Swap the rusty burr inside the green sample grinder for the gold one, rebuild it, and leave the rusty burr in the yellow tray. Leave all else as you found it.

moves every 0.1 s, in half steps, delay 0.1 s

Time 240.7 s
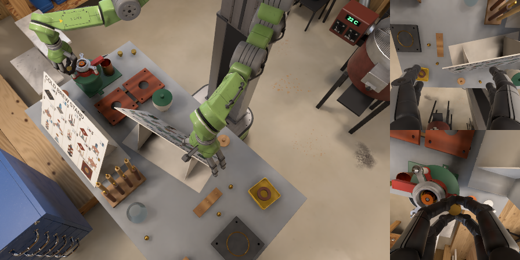C565 R368753446500600500432500426000t519497645i518506646m482504645r482495646e439691477 L512719334500600500430500572126t518574647i518426647m482426647r482574647e547677400

R504500502500548500500
Rt499534474i500453457m500455459r500545459
Rt499529480i500458466m500460468r500540468
R502498502t500528481i500459468m500461470r500539470
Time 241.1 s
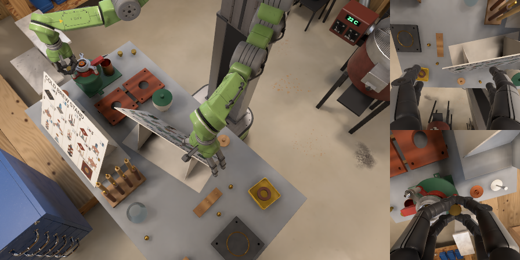C565 R368753446500600500413500451000t519497645i518506646m482504645r482495646e439692477 L512719334500600500430500572126t518574647i518426647m482426647r482574647e547677400

Rt500531477i500455462m500457464r500543464
Rt500527482i500460470m500463472r500538472
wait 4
R502502502
hold
Rt499528481i500459468m500461470r500539470
Rt499531477i500455462m500457464r500543464
Rt499534473i500452456m500454458r500546458
R502500502500504500500t499536472i500451453m500453455r500547455
R502500502500530500500
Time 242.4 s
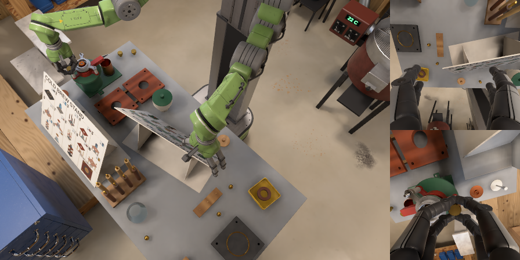C565 R368753446500600500413500451000t519497645i518506646m482504645r482495646e439692477 L512719334500600500430500572126t518574647i518426647m482426647r482574647e547677400

R502500502500554500500
R502500502500542500500
hold
hold
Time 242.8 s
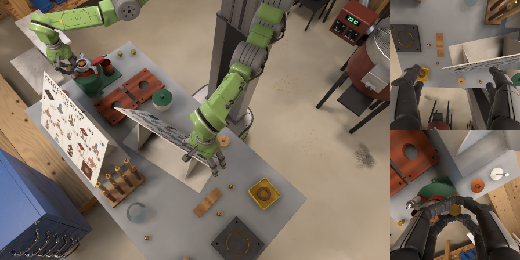C565 R368753446500600500403500476000t519497645i518506646m482504645r482495645e439692477 L512719334500600500430500572126t518574647i518426647m482426647r482574647e547677400

hold
hold
R502500502500502500500
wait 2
Rt499535472i500451454m500454456r500547456
R502500502500498500500t500525482i500461469m500464471r500537471
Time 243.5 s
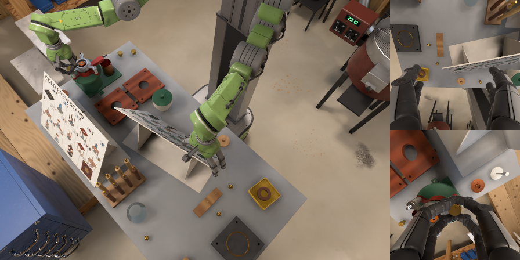C565 R368753446500600500403500477000t519497645i518506646m482504645r482495646e439692477 L512719334500600500430500572126t518574647i518426647m482426647r482574647e547677400

Rt500504495i500487491m500489492r500511492
Rt500487501i500510500m500511501r500490500
Rt499486502i500513501m500514502r500487501
Rm500513502
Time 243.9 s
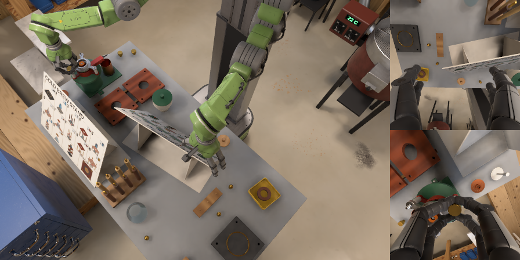C565 R368754446500600500403501476006t519488645i518510645m482510645r482489645e439692477 L512719334500600500430500572126t518574647i518426647m482426647r482574647e547677400

hold
R502492500
R502472500i500501500
R506450505500498502500t500499500i500501500m500501500r500499500
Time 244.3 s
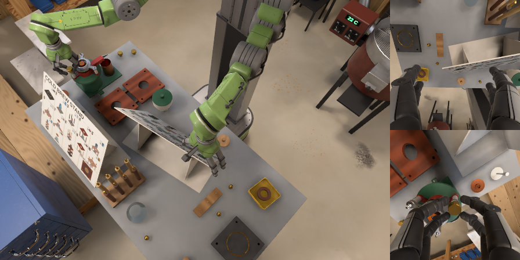C565 R368751446500600500403500476020t518482647i518518647m482518646r482482646e439691477 L512719334500600500430500572126t518574647i518426647m482426647r482574647e547677400

R523448530500480500500r500499500
R544458559500460500500
R560478583500446498500
R569496591500438498500
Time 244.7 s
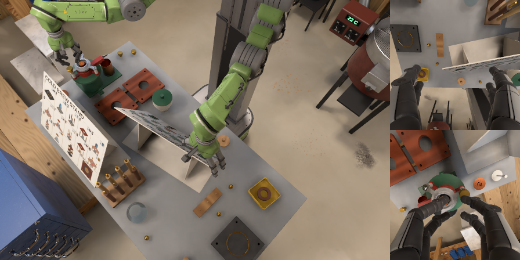C565 R376743456499600500412499453021t518481647i518519647m482519646r482481646e447698484 L512719334500600500430500572126t518574647i518426647m482426647r482574647e547677400

R571506596502436498500
R569510595502434498500
R567518591502434496500
R564530587502434496500
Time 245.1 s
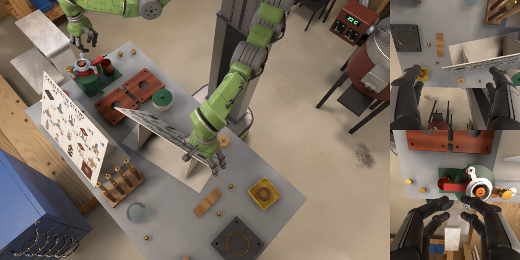C565 R390745476499600499444499417021t518481647i518519647m482519646r482481646e462705494 L512719334500600500430500572126t518574647i518426647m482426647r482574647e547677399

R557554576502434498500
R549578567502434498500
R544590561502434498500
R542590557500436500500
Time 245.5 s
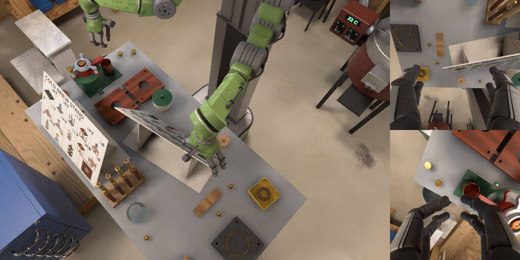C565 R400757489500600500483500401021t518481647i518519647m482519646r482481646e473709499 L512719334500600500430500572126t518574647i518426647m482426647r482574647e547677399

R541590554500438500500
R537586550500442500500
R529570535502458500500
R518554520502476502500
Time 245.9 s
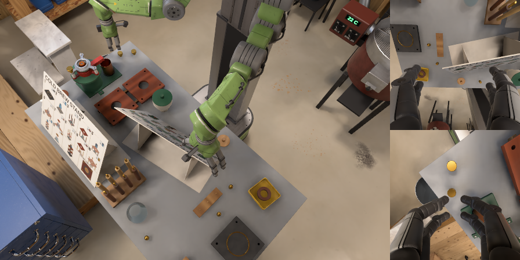C565 R408777501501600499530499405021t518481647i518519647m482519646r482481646e485714502 L512719334500600500430500572126t518574647i518426647m482426647r482574647e547677399

R509538509
R502522504
R500510502500500500500
hold
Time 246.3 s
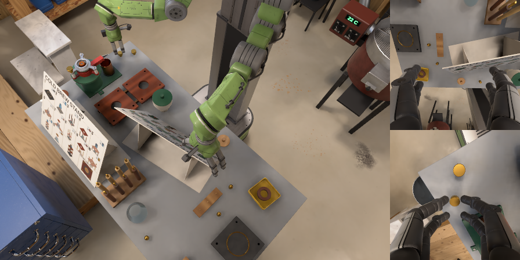C565 R409783502500600500534500406021t518481647i518519647m482519646r482481646e486715502 L512719334500600500430500572126t518574647i518426647m482426647r482574647e547677399

hold
hold
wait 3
R502514500
R504528502
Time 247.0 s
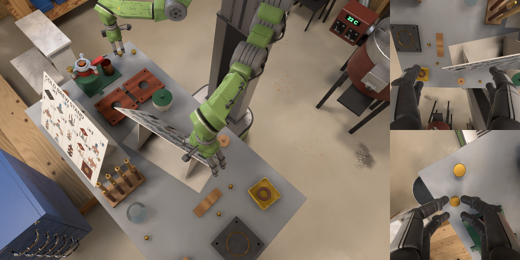C565 R409784502500600500534500406021t518481647i518519647m482519646r482481646e486715502 L512719334500600500430500572126t518574647i518426647m482426647r482574647e547677399

R504532502
R500526502
R502522500
R502514500
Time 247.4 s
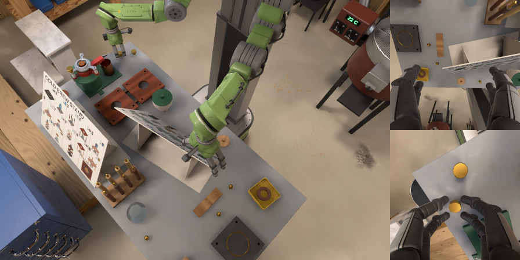C565 R409790502501600500534500406021t518481647i518519647m482519646r482481646e485716502 L512719334500600500430500572126t518574647i518426647m482426647r482574647e547677399

R502506500
hold
hold
Rt500506500i500495500m500496500r500505500
hold
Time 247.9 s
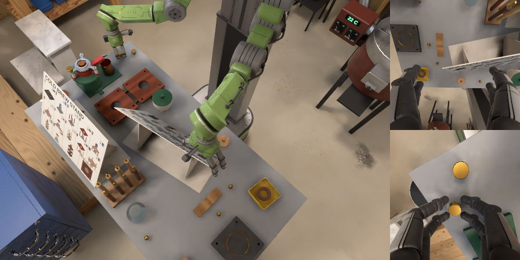C565 R409792502500600500534500406021t518481647i518519647m482519646r482481646e485716502 L512719334500600500430500572126t518574647i518426647m482426647r482574647e547677399

Rt500506500i500495500m500496500
Rt500506500i500494500m500495500r500505500
Rt500506500i500494500r500505500
Rt500506500i500494500m500495500r500505500
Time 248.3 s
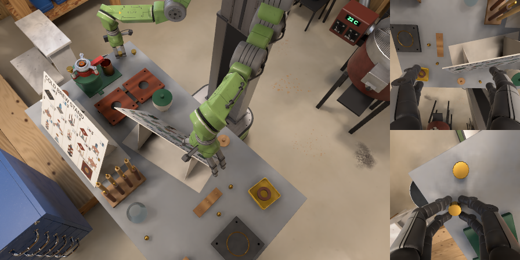C565 R409792502500600500534500406007t518489647i518512647m482514646r482487647e485716502 L512719334500600500430500572126t518574647i518426647m482426647r482574647e547677399

Rt500506500i500494500m500495500r500505500
Ri500494500m500495500r500505500
Rm500495500r500505500
Rt500502499m500495500
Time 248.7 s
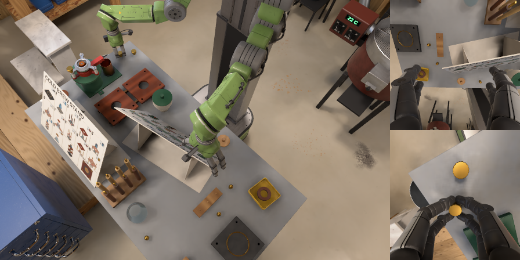C565 R409792502500600500534500406000t518494648i518508648m482509647r482492647e485716502 L512719334500600500430500572126t518574647i518426647m482426647r482574647e547677399

Rt500514492i500479488m500481490r500519490
Rt500520488i500471482m500473484r500527484
Rt500530479i500458467m500461470r500539470
R502486502t500536472i500451455m500455459r500546458
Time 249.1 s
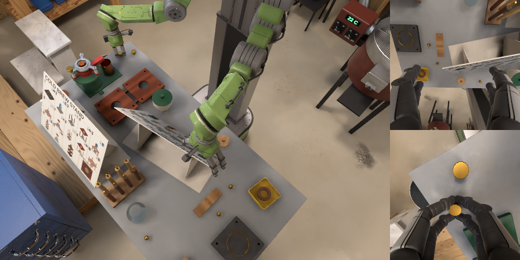C565 R409792502501600500534500406000t519496647i518506647m482505646r482495646e485716502 L512719334500600500430500572126t518574647i518426647m482426647r482574647e547677399

R502462502t500531478i500457465m500460468r500540468
R498438498500488500500t500528482i500460470m500464473r500536473
R491424491500466500500t500529480i500458467m500462470r500538470
R482424482500438500500t499532476i500454461m500458465r500542464
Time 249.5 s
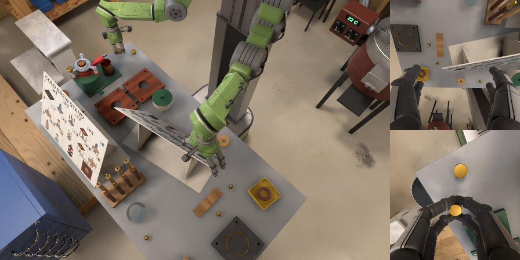C565 R409785502500600500537500407000t519497646i518506647m482505645r482496645e486715502 L512719334500600500430500572126t518574647i518426647m482426647r482574647e547677399

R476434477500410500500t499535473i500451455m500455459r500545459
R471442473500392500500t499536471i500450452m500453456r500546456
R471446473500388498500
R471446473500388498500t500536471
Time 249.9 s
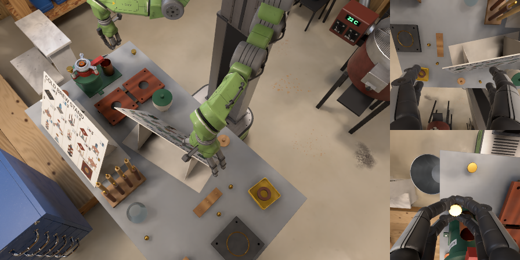C565 R404770497500600500583500445000t519497646i518506647m482505645r482496645e481712502 L512719334500600500430500572126t518574647i518426647m482426647r482574647e547677399

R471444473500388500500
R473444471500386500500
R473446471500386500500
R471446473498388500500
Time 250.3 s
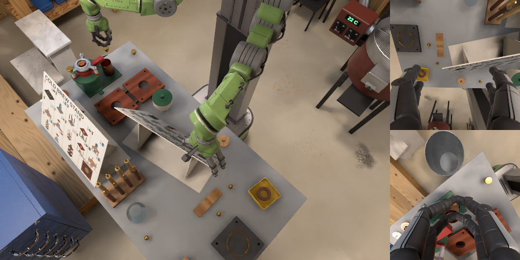C565 R397757490500600501594500535000t519497645i518506647m482505645r482496645e472705499 L512719334500600500430500572126t518574647i518426647m482426647r482574647e547677399

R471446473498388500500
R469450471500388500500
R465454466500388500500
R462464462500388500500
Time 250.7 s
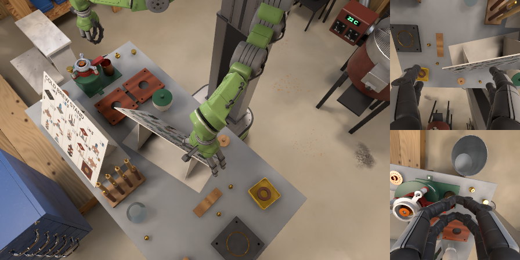C565 R390747484500600501538499593000t519497645i518506647m482505645r482496645e463697496 L512719334500600500430500572126t518574647i518426647m482426647r482574647e547677399

R458476460498386500500t500535471m500455457r500545456
R456486457498388500500t500530477i500455461m500460465r500540465
R456490457500392502500t500525482i500462470m500466473r500534473
R463500464500412502500t500518487i500469478m500474481r500526481
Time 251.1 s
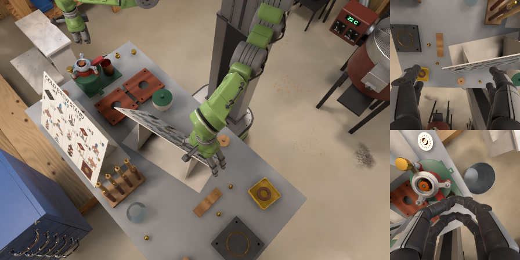C565 R380742475501600501457500590000t519497645i518506647m482505645r482496645e453689492 L512719334500600500430500572126t518574647i518426647m482426647r482574647e547677399

R476512477498442502500t500512491i500478486m500483488r500517488
R489520489498468502500t500505496i500488494m500492495r500508495
R498520498t500499499i500499499m500502500r500498500
R502514500
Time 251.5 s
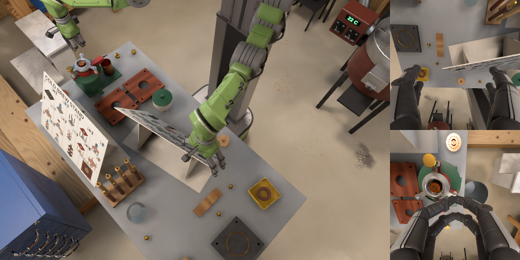C565 R375745470500600500426500567000t519494645i518505646m482506644r482495644e450688490 L512719334500600500430500572126t518574647i518426647m482426647r482574647e547677400

Rt500500499r500498500
Rt500496501i500503502m500505502r500495502
R502498502500500500500t500495501
Ri500503501m500503502r500497502
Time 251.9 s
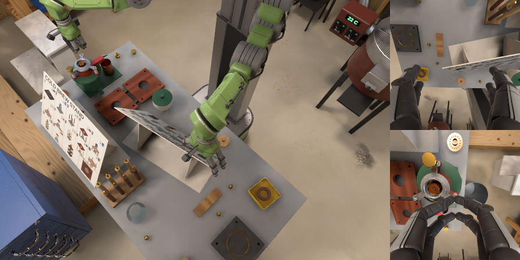C565 R375747470500600500426500567000t519491645i518507647m482510645r482491645e450688490 L512719334500600500430500572126t518574647i518426647m482426647r482574647e547677400

Ri500501500m500500501r500500501
Ri500499499m500498500r500502500
Ri500498500m500497500r500503500
Rt500496501i500497500m500496500r500504500
Rt500497501
